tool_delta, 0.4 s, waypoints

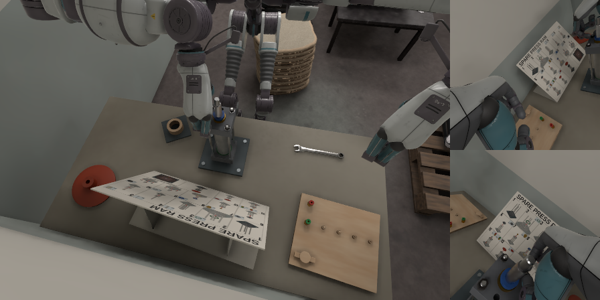R -83 548 346, 0 100 0, -7 0 -100, 0, tips 20 43 134, 27 71 137, 9 55 79. L 303 486 230, 0 100 0, 73 0 68, 4, tips 24 -41 133, 26 -76 135, 9 -54 93. Base. Camera 789, -5 90 44, 100 6 0

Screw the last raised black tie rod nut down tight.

R497499501500499502503t499498500i501502500m500500500 L501500500500500500499t499500500i500500500m500500500
